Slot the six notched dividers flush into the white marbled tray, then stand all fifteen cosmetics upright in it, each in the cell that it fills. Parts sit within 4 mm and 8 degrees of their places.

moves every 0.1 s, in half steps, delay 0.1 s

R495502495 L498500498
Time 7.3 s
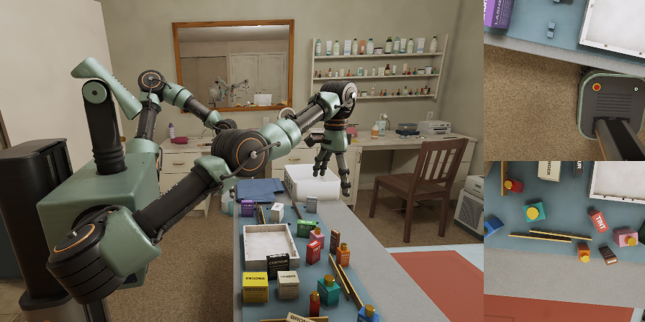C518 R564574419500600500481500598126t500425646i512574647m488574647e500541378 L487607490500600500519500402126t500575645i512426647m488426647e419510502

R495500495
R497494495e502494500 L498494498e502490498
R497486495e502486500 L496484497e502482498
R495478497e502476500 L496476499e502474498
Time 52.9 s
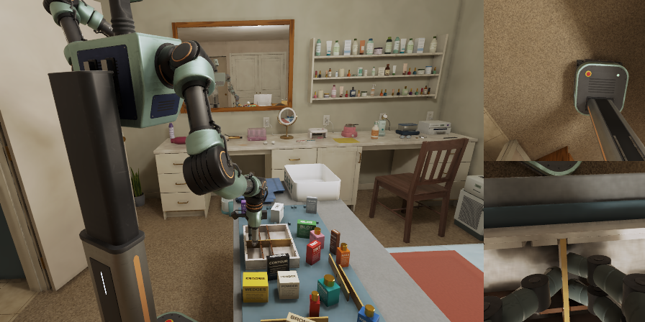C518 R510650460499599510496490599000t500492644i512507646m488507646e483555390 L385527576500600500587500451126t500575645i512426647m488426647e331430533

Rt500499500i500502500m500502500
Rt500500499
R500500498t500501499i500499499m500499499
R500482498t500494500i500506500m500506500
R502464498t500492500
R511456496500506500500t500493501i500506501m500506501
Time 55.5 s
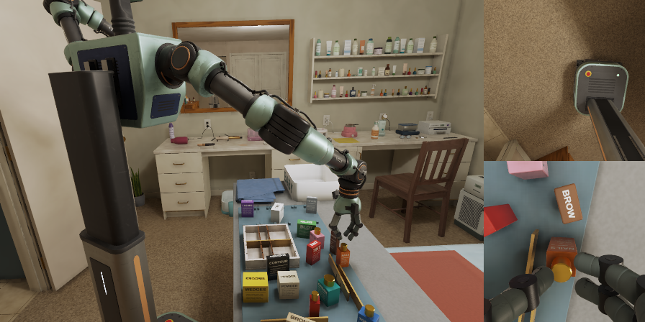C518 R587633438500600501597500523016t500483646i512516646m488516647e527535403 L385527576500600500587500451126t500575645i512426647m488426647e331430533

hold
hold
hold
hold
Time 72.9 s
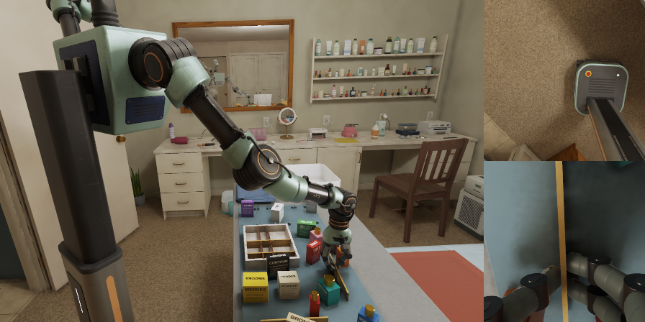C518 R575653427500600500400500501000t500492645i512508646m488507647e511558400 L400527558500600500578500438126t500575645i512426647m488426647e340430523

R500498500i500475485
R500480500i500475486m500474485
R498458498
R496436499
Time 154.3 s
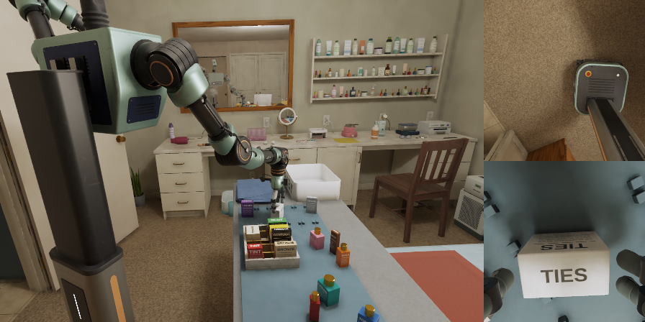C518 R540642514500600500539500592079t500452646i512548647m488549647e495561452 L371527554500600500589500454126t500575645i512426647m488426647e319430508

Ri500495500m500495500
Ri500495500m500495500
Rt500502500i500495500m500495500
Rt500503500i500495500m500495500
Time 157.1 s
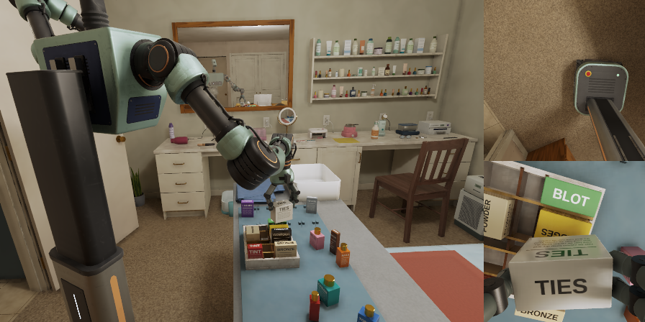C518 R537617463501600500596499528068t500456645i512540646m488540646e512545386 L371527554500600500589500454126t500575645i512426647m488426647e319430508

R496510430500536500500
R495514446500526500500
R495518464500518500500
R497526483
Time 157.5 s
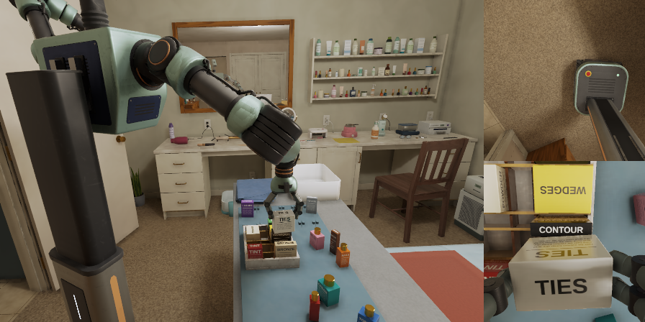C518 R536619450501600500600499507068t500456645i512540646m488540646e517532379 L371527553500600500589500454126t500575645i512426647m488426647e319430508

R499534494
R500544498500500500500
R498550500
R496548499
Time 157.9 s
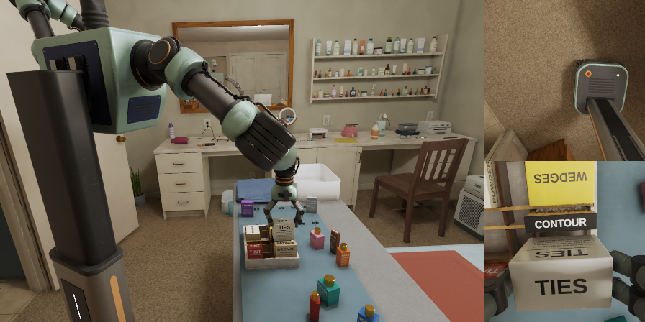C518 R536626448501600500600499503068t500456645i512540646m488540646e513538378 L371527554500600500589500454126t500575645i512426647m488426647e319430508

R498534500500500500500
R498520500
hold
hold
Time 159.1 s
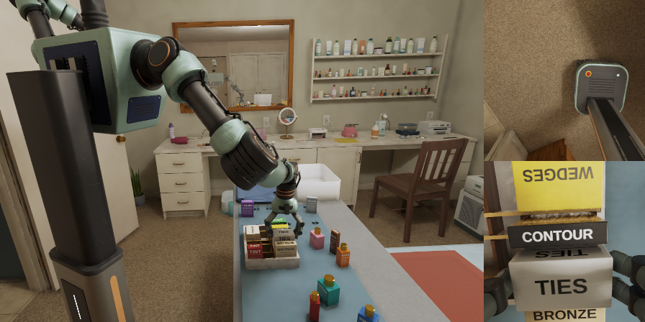C518 R537636448500600502600500503068t500456645i512540646m488540646e505547381 L371527554500600500589500454126t500575645i512426647m488426647e319430508

hold
hold
R500502498
R500512498
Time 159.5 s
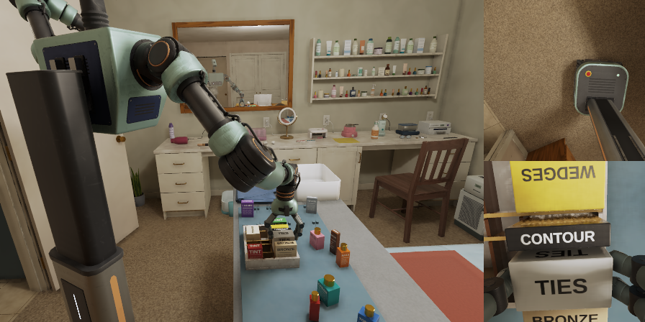C518 R536637449500600502600500503068t500456645i512540646m488540646e504548381 L371527554500600500589500454126t500575645i512426647m488426647e319430508

R498522500
R498526500
R498526500t500507500i500494500m500494500
R498518498t500502500i500498500m500498500
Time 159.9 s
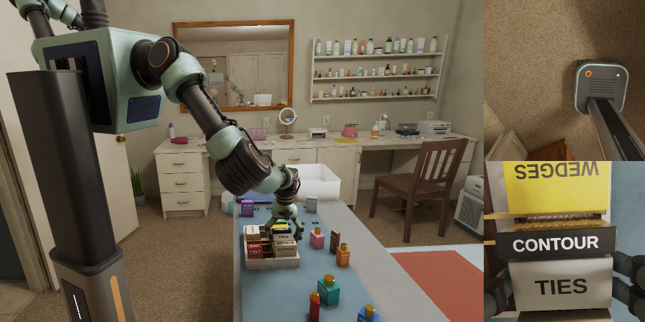C518 R537641449500600502600500503068t500456645i512540646m488540646e502551383 L371527554500600500589500454126t500575645i512426647m488426647e319430508

R498508498502500500500t500499500i500501500m500501500
Rt500498500i500502500m500502500
Rt500497500i500503500m500503500
Rt500496500i500504500m500504500
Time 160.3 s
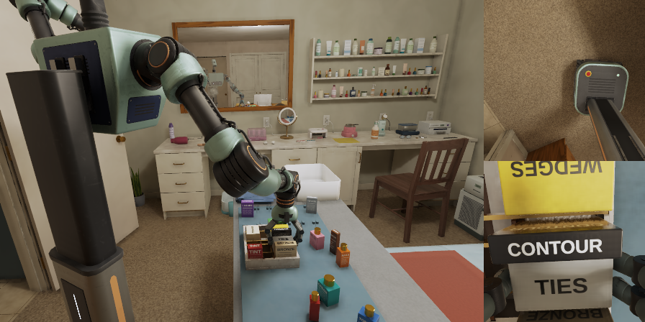C518 R536643449499600503600501503072t500453645i512542646m488542646e501553383 L371527554500600500589500454126t500575645i512426647m488426647e319430508

R498498500t500496500i500506500m500506500
R500480500t500498500
R500460500
R500446498t500501500
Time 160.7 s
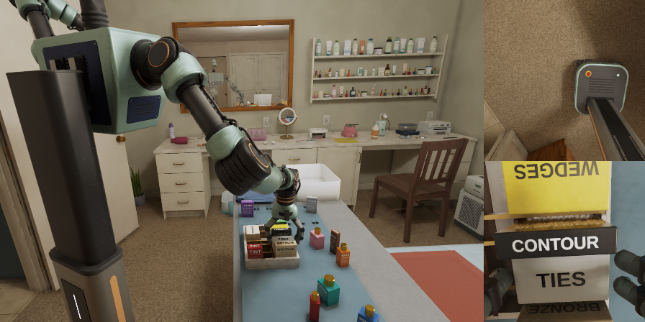C518 R537640449499600503600500503081t500450645i512548647m488548646e502551383 L371527554500600500589500454126t500575645i512426647m488426647e319430508

R505442497t500506500i500495500m500495500
R528456502498492500500t500514500i500488500m500488500
R556476505498484500500t500512500i500488500m500488500
R584488507498478500500t500508500i500488500m500488500
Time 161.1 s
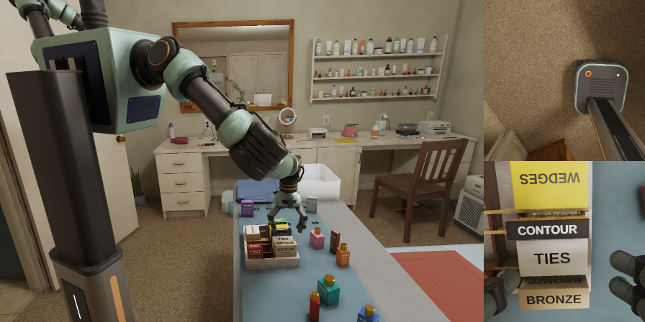C518 R543629449500600502600500508061t500461645i512539647m488539646e512541381 L371527553500600500589500454126t500575645i512426647m488426647e319430508

R600494508498474500500t500511500i500488500m500488500
R606498510500472500500t500511500i500488500m500488500
R607502508500472498500t500511500i500494500m500494500
R605506505498472498500t500503499i500497499m500497499
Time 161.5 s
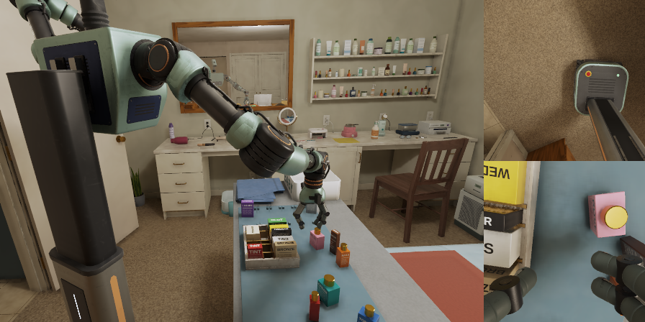C518 R563628451499600502597501526040t500471645i512527647m488528647e515544389 L371527554500600500589500454126t500575645i512426647m488426647e319430508

R597510506498474498500t500502500i500497500m500497500
R572516507498480498500t500502500i500498500m500498500
R550518504499486496500t500506499i500496499m500496499
R524512501499492496500t500501500i500499500m500499500
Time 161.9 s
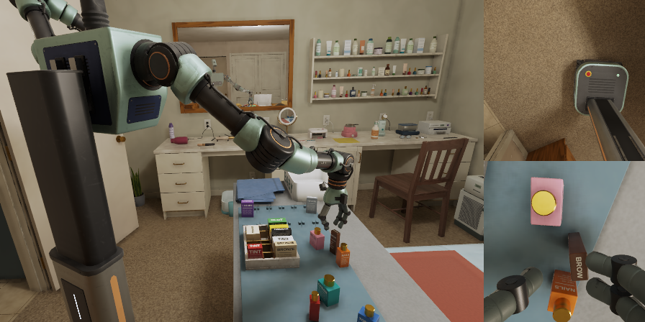C518 R582630452499600501591501541033t500475645i512525646m488525646e519548407 L371527554500600500589500454126t500575645i512426647m488426647e319430508

R506504499t500503500i500497500m500497500
Rt500499501i500500501m500500501
Rt500502500i500499500m500499500
R498504498t500499500i500501500
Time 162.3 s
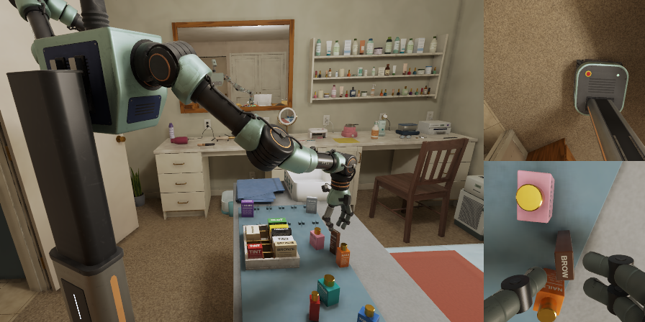C518 R584631452500600500590499543029t500477645i512523646m488523646e520548411 L371527554500600500589500454126t500575645i512426647m488426647e319430508

R498516498t500499500
R498530500t500504500i500496500m500497500
R498536500m500496500
R498532500
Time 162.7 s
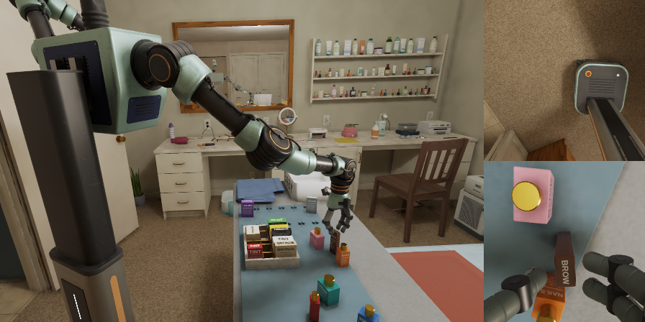C518 R584636452500600500590500543024t500480645i512520646m488521646e519550415 L371527554500600500589500454126t500575645i512426647m488426647e319430508

R498520498t500504500i500496500m500496500
Rt500504500i500496500m500496500
Rt500504500i500496500m500496500
Rt500504500i500496500m500496500
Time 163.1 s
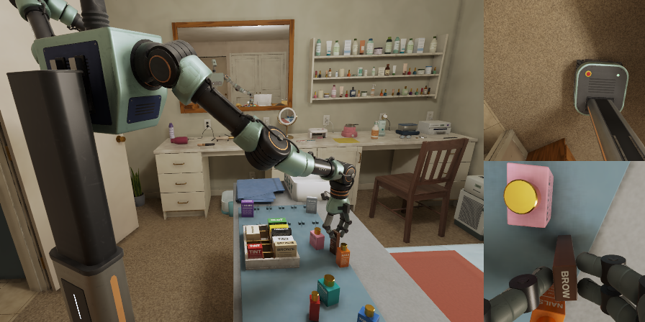C518 R584639452500600500590499543016t500484645i512517646m488517646e519550417 L371527554500600500589500454126t500575645i512426647m488426647e319430508

Rt500499500i500498500m500501500
Rt500503499i500498499m500499499
Rt500506497i500496498m500496498
R498498500t500509496i500495498m500494498
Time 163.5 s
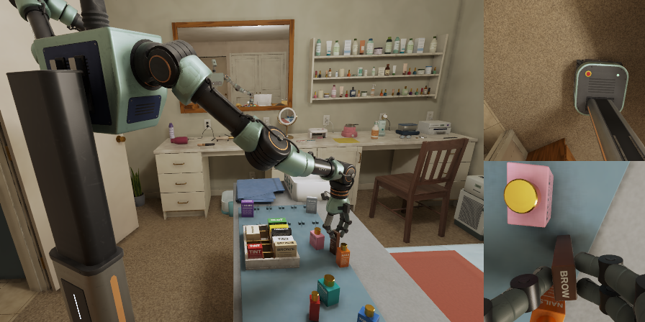C518 R584639452501600500590499543014t500485645i512515646m488516646e519550417 L371527554500600500589500454126t500575645i512426647m488426647e319430508

R498480500t500508497
R498460498i500494498
R492446498500496500500
R484444499500492500500
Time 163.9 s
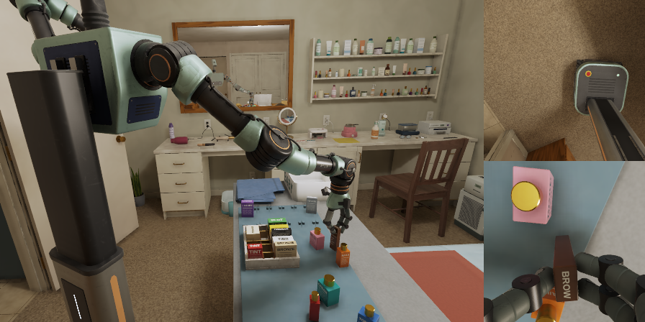C518 R584633452501600500590499544013t500486645i512515646m488516646e519549413 L371527554500600500589500454126t500575645i512426647m488426647e319430508

R471446500500486500500
R459448502500480502500
R446450503500474502500
R438456504500468500500
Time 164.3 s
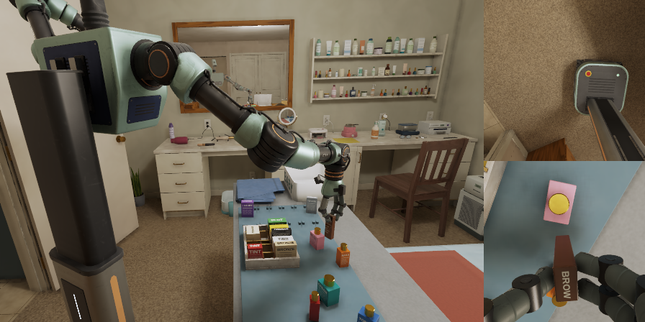C518 R577621452501600500584499554013t500486645i512515646m488516646e520545401 L371527554500600500589500454126t500575645i512426647m488426647e319430508

R432464502500464500500
R428470504500464502500
R427476506502464502500
R427482506502462502500
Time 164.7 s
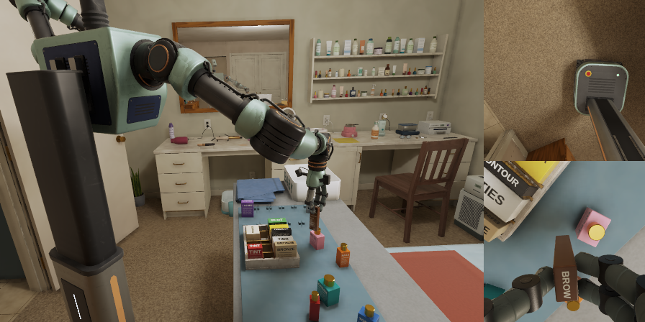C518 R562614453501600500567500574013t500486645i512515646m488516646e521536389 L371527554500600500589500454126t500575645i512426647m488426647e319430508

R426488503500462502500
R426492503500462502500
R426496503500462500500
R428498504500462500500
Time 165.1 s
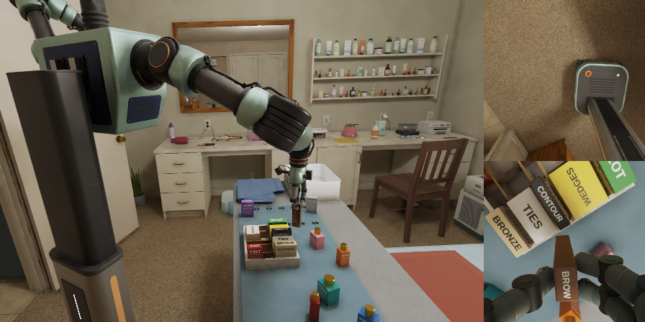C518 R547611455501600500543500590013t500486645i512515646m488516646e523528383 L371527554500600500589500454126t500575645i512426647m488426647e319430508

R428502504500462500500
R426504503500462502500
R428506504500462502500
R434510505500466500500
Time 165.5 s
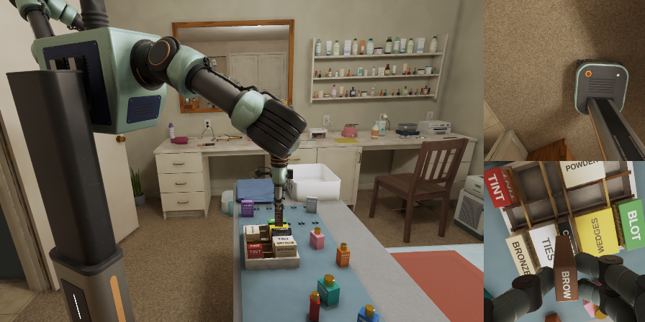C518 R531611456501600500516500599013t500486645i512515646m488516646e520530381 L371527554500600500589500454126t500575645i512426647m488426647e319430508

R448516504500474500500
R463520501500482502500
R482526500500490502500
R494534499
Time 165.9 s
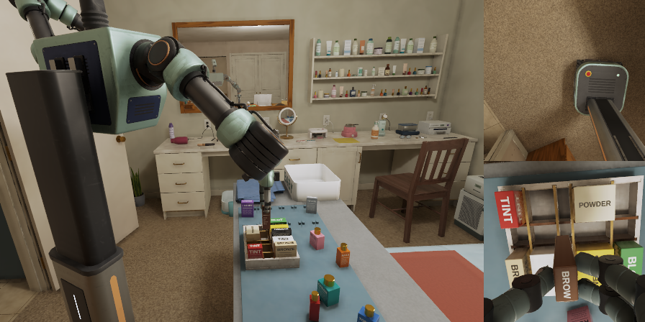C518 R521614457500600500498500600013t500486645i512515646m488516646e511541379 L371527554500600500589500454126t500575645i512426647m488426647e319430508

R500544498
R500550498
R498548500
R498538500500500498500
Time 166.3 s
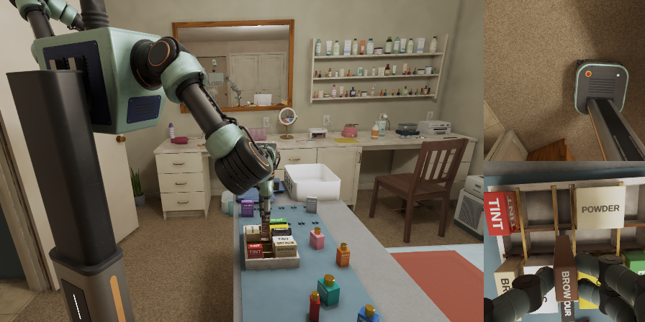C518 R521624457499600500497500600013t500486645i512515646m488516646e502550381 L371527554500600500589500454126t500575645i512426647m488426647e319430508

R498520498
R498506498
hold
hold
R500502498504500501500
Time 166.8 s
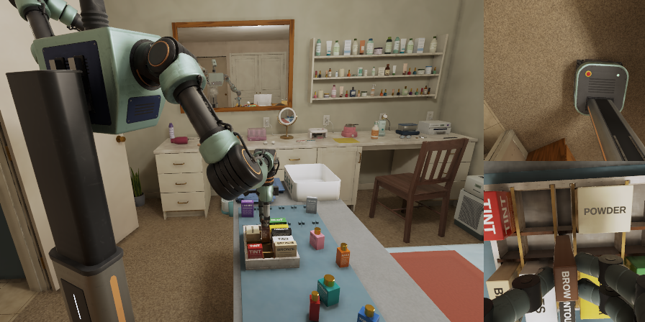C518 R521627457500600500497500600013t500486645i512515646m488516646e498554382 L371527554500600500589500454126t500575645i512426647m488426647e319430508

R502506498506500501500
R503508496506502501500
R501512496
R498514498502500500500
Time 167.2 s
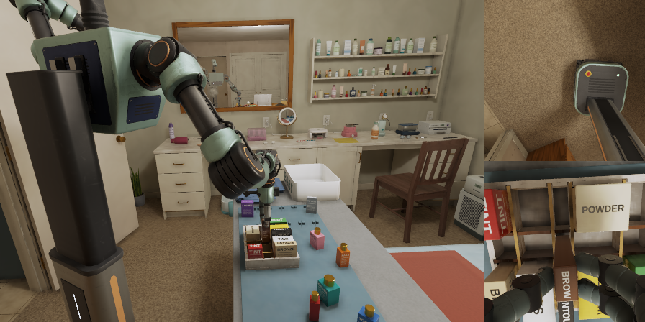C518 R522628457500600503498497600013t500486645i512515646m488516646e499552381 L371527554500600500589500454126t500575645i512426647m488426647e319430508

R498512500
R498510500
R498508498
hold
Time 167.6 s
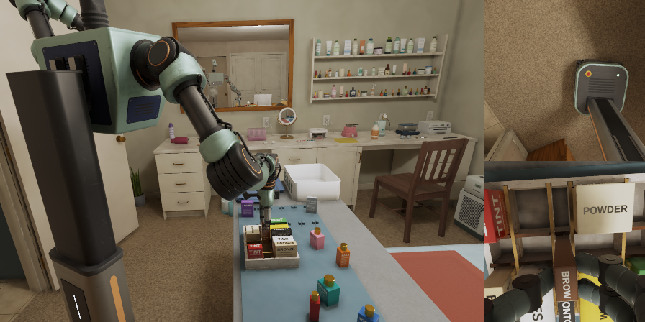C518 R521631457499600504498496600013t500486645i512515646m488516646e497553381 L371527554500600500589500454126t500575645i512426647m488426647e319430508

hold
R500504500
R500512500
R498522500502500502500
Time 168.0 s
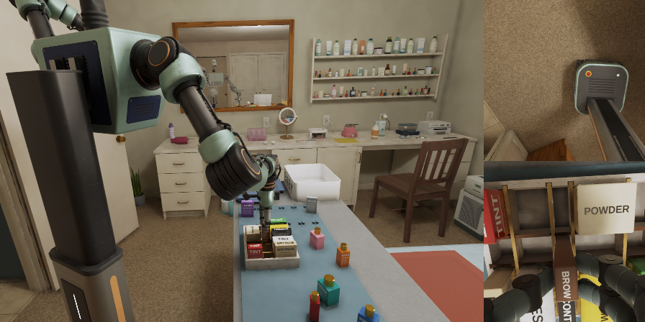C518 R521631457499600504498496600013t500486645i512515646m488516646e497554381 L371527554500600500589500454126t500575645i512426647m488426647e319430508

R498528500
R500528498t500505498i500495498m500496499
R500518498t500502500i500498500m500499500
Rt500499500i500501500m500501500
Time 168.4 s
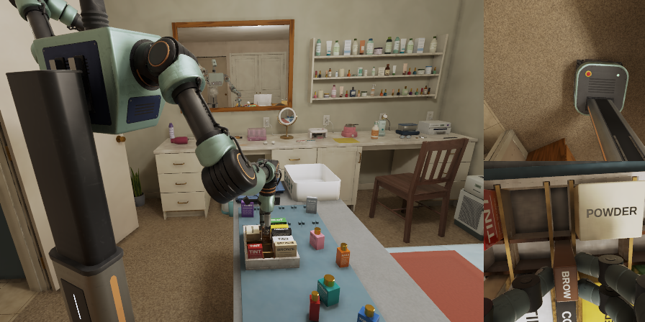C518 R522637457498600504498496600013t500486645i512515646m488516646e494557383 L371527554500600500589500454126t500575645i512426647m488426647e319430508

Rt500498500i500502500m500502500
R498502498t500497500i500504500m500503500
Rt500497500m500503500
R498500500t500497500m500502500
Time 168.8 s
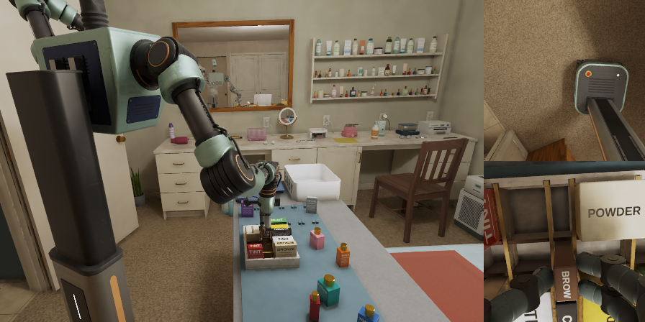C518 R522637457498600504498496600017t500483645i512518646m488518646e494557383 L371527554500600500589500454126t500575645i512426647m488426647e319430508

R498482500t500497500
R500464498t500495500i500503500m500503500
R510460500500498500500t500487500i500512500m500512500
R526464501498496500500t500481500i500519500m500519500
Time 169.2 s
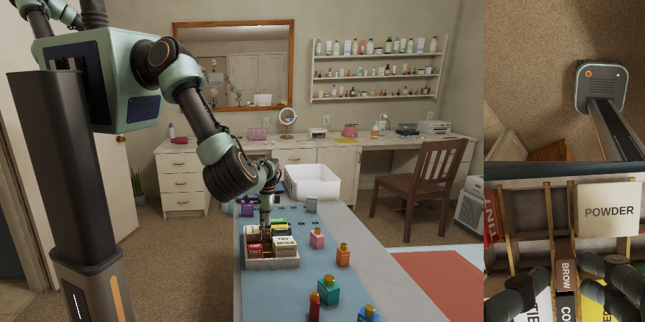C518 R522632457499600504497496600026t500478645i512521647m488521646e498553381 L371527554500600500589500454126t500575645i512426647m488426647e319430508

R556476507498492500500
R582486511498486500500
R596496511498484498500
R602500513498484498500
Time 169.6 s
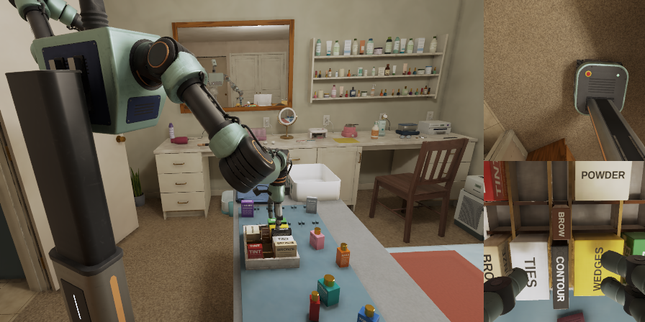C518 R533627458498600503491497600059t500461645i512538647m488538646e506550385 L371527554500600500589500454126t500575645i512426647m488426647e319430508

R603506515498484498500
R601512515498484498500
R598520512498484498500
R588526510498486498500
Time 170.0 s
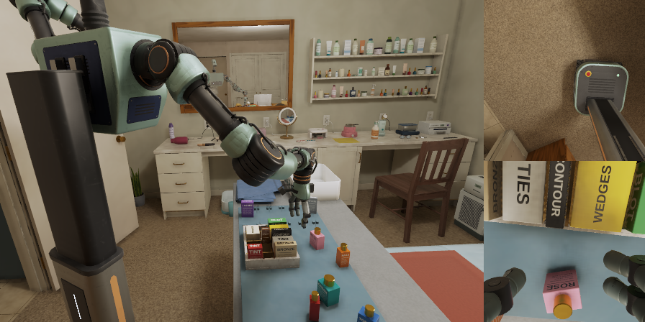C518 R555628461499600502479498598061t500460645i512539647m488539646e511552397 L371527554500600500589500454126t500575645i512426647m488426647e319430508

R565532509498490498500
R538532506498494498500
R516522501
hold
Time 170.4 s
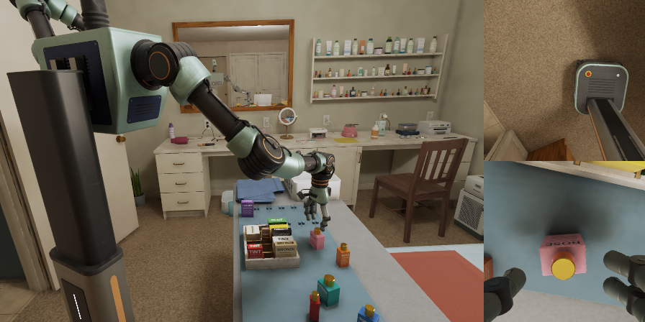C518 R570634463499600500472499596061t500460645i512539647m488539646e514554411 L371527554500600500589500454126t500575645i512426647m488426647e319430508

hold
R498500498
R500502498
R500514498500500498500
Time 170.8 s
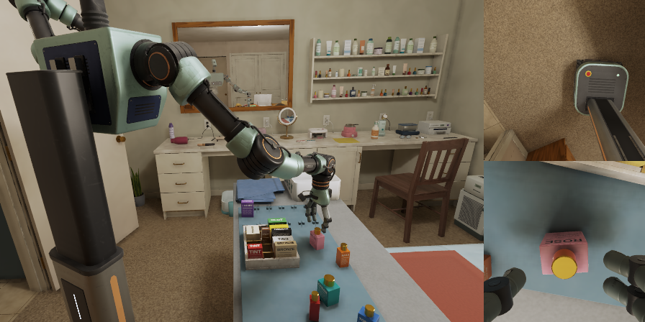C518 R570635463500600500471500596061t500460645i512539647m488539646e513554412 L371527553500600500589500454126t500575645i512426647m488426647e319430508

R498526500
R498540500
R498548500t500504500i500496500m500496500
R498546498t500505500i500495500m500495500
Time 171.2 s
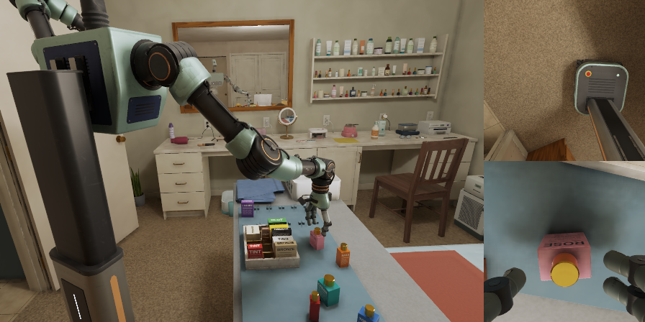C518 R571640463500600500471500596061t500460645i512539647m488539646e512556415 L371527554500600500589500454126t500575645i512426647m488426647e319430508

R498534500i500495500
R498520500t500505500i500495500m500495500
R498506498t500505500i500495500m500495500
Ri500495500m500495500
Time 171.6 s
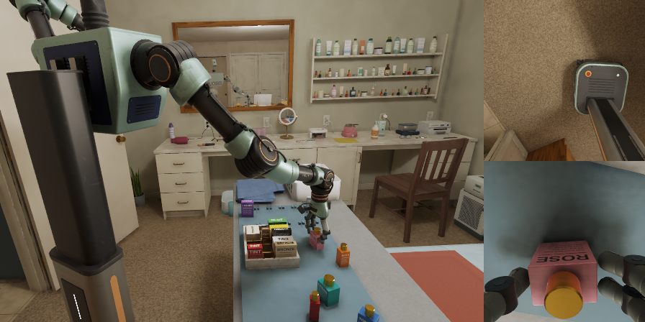C518 R571647463500600500471500596051t500466645i512534647m488534646e511557420 L371527554500600500589500454126t500575645i512426647m488426647e319430508

Rt500505500i500495500m500495500
Rt500502500i500498500m500499500
Rt500505499i500496499m500497499
Rt500509498i500494499m500494499
R500498498
R500480500t500510498i500493499m500493499
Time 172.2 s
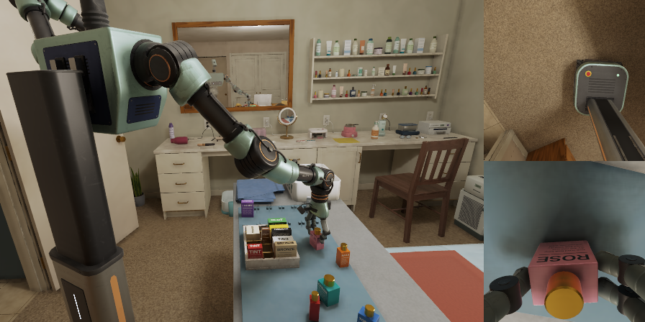C518 R571647463501600500471500596045t500468645i512531647m488531646e511557420 L371527554500600500589500454126t500575645i512426647m488426647e319430508

R498462500i500492498
R492450500502506500500
R481448502502514500500
R466450507500526500500
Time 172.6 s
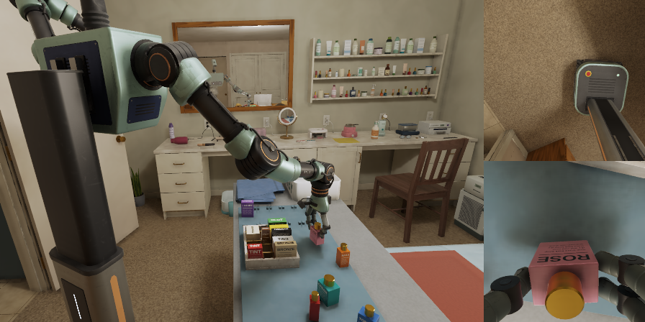C518 R570640463501600501473500596045t500469645i512530647m488531646e512556414 L371527554500600500589500454126t500575645i512426647m488426647e319430508

R453452511500538500500
R442460515500548500500
R435466517500554500500
R433476519500556502500
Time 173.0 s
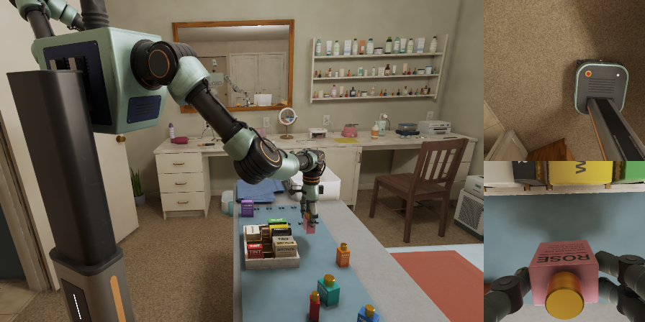C518 R561630465501600500499500600045t500469645i512530647m488531646e511555405 L371527554500600500589500454126t500575645i512426647m488426647e319430508

R431482518500558502500
R431488517500560500500
R429492518502560500500
R429498518502560500500
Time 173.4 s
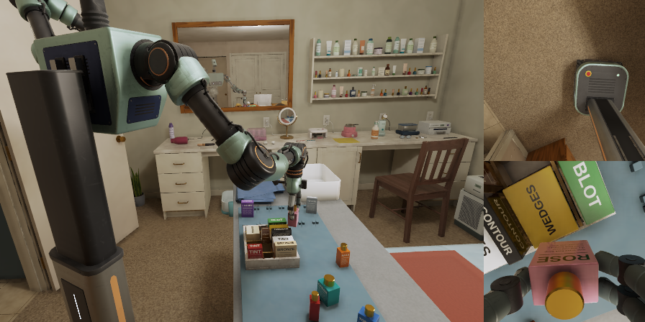C518 R547626470501600500541500591045t500469645i512530647m488531646e506558401 L371527554500600500589500454126t500575645i512426647m488426647e319430508

R431500517500560500500
R431502518500560500500
R431502518500558502500
R429504518500558502500
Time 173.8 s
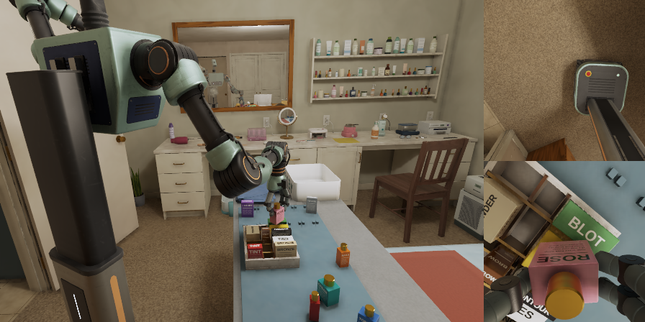C518 R530625475501600500580499560045t500469645i512530647m488531646e494565403 L371527554500600500589500454126t500575645i512426647m488426647e319430508

R429506516500560500500
R431508517500558500500
R436510515500554500500
R451512512500542500500
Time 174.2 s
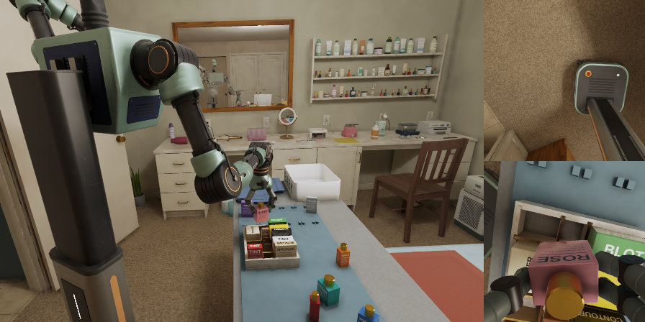C518 R515627479501600500598500521045t500469645i512530647m488531646e480571407 L371527554500600500589500454126t500575645i512426647m488426647e319430508

R468516508500526500500
R483524503500514500500
R494532499
R501534496
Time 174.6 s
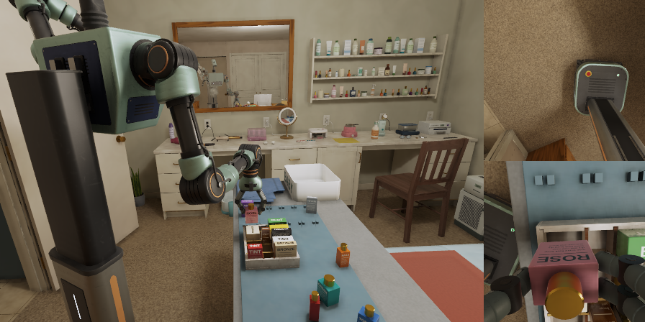C518 R509630481501600499600499503045t500469645i512530647m488531646e475573409 L371527554500600500589500454126t500575645i512426647m488426647e319430508

R502530498
R500518498
R498508498
hold
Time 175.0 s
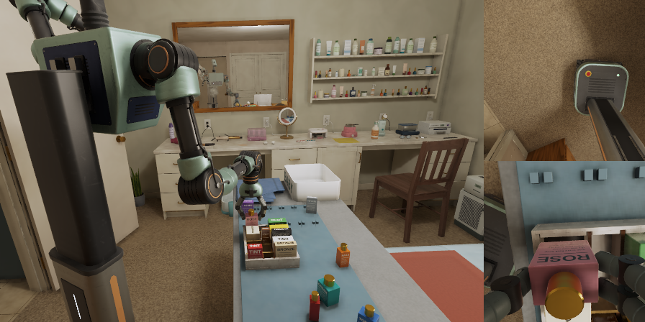C518 R509636480500600499600500503045t500469645i512530647m488531646e474573409 L371527554500600500589500454126t500575645i512426647m488426647e319430508

hold
hold
R500504500
R500510500500502500500
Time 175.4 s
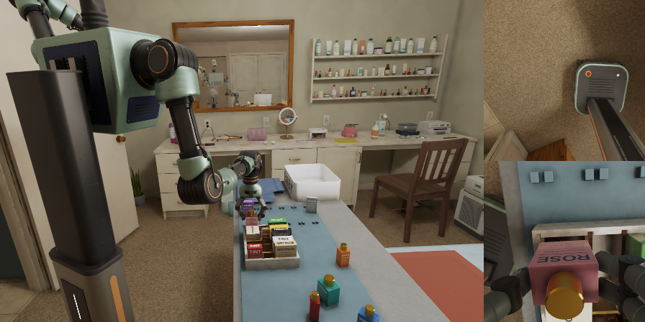C518 R509636480501600499600500503045t500469645i512530647m488531646e474573409 L371527554500600500589500454126t500575645i512426647m488426647e319430508

R500512500
R500512498
R500512498
R498512498
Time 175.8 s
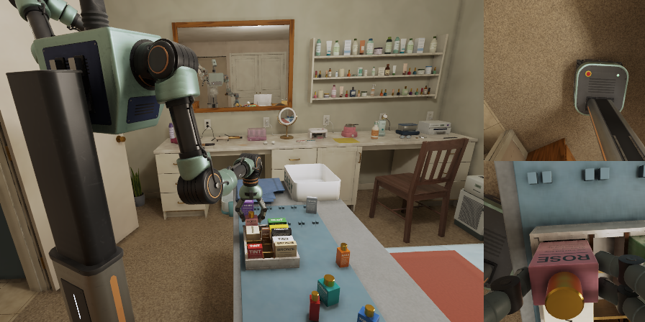C518 R509638481500600499600500502045t500469645i512530647m488531646e473573410 L371527554500600500589500454126t500575645i512426647m488426647e319430508

R498510498
hold
R500502498
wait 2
R500508498
